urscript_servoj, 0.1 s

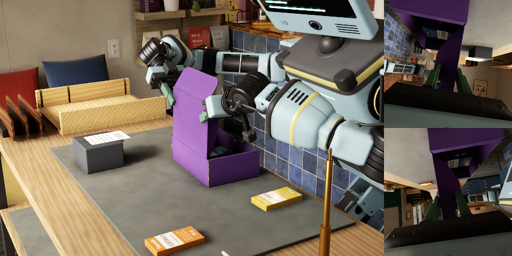R joints 119 50 -72 92 -43 69 -60, 537 -135 190, -9 86 -51, -99 -14 -6, 36. L joints 118 46 -70 106 119 -52 145, 520 55 190, 8 -86 -50, 100 6 6, 37. Torso joints 325. Base. Camera 1011 1238 580, -33 -89 -31, -93 35 -2
servoj([2.0849, 0.8705, -1.2573, 1.6093, -0.7576, 1.2129, -1.0523]) # right
rq_move(171) # right
servoj([2.0539, 0.8113, -1.2293, 1.8587, 2.0751, -0.9086, 2.5357]) # left
rq_move(170) # left
set_torso([0.325])
set_base([0.000, 0.000, 0.0000])

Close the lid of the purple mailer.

servoj([2.0588, 0.9299, -1.2474, 1.7041, -0.7559, 1.1797, -1.1920]) # right
rq_move(172) # right
servoj([2.0447, 0.8508, -1.2352, 1.9508, 2.0410, -0.8695, 2.4337]) # left
rq_move(171) # left
set_base([0.000, 0.000, -0.0001])
